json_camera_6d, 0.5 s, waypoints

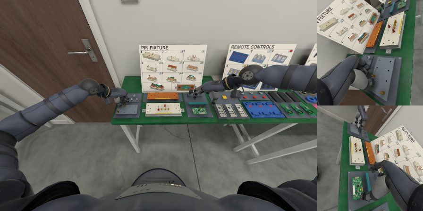R 243 -29 569, 0 61 79, -83 -45 35, 74, tips 15 2 125, 23 91 125, 7 91 125, -10 40 66, -22 39 59. L -209 -9 644, 0 61 79, -70 56 -44, 6, tips 15 -32 124, 16 -62 125, 6 -43 74, -10 -40 66, -21 -40 59. Base. Head 0 52. Camera 1347, 0 -62 -79
{"right": {"position": [0.243, -0.029, 0.569], "rotation": [-0.564, 0.651, -0.508, -0.826, -0.445, 0.346], "gripper": 0.074, "thumb": [0.015, 0.002, 0.125], "index": [0.023, 0.091, 0.125], "middle": [0.007, 0.091, 0.125], "ring": [-0.010, 0.040, 0.066], "little": [-0.022, 0.039, 0.059]}, "left": {"position": [-0.209, -0.009, 0.644], "rotation": [0.714, 0.555, -0.427, -0.700, 0.564, -0.439], "gripper": 0.006, "thumb": [0.015, -0.032, 0.124], "index": [0.016, -0.062, 0.125], "middle": [0.006, -0.043, 0.074], "ring": [-0.010, -0.040, 0.066], "little": [-0.021, -0.040, 0.059]}, "base": [0.000, 0.000, 0.000], "head": [0.000, 0.908]}

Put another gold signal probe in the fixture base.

{"right": {"position": [0.242, -0.028, 0.569], "rotation": [-0.564, 0.649, -0.510, -0.826, -0.447, 0.344], "gripper": 0.074, "thumb": [0.015, 0.002, 0.124], "index": [0.023, 0.092, 0.125], "middle": [0.007, 0.091, 0.125], "ring": [-0.010, 0.040, 0.066], "little": [-0.021, 0.039, 0.059]}, "left": {"position": [-0.209, -0.005, 0.650], "rotation": [0.715, 0.555, -0.426, -0.699, 0.565, -0.438], "gripper": 0.003, "thumb": [0.015, -0.035, 0.124], "index": [0.016, -0.058, 0.125], "middle": [0.006, -0.043, 0.074], "ring": [-0.010, -0.040, 0.065], "little": [-0.021, -0.040, 0.059]}, "base": [0.000, 0.000, 0.000], "head": [-0.002, 0.908]}
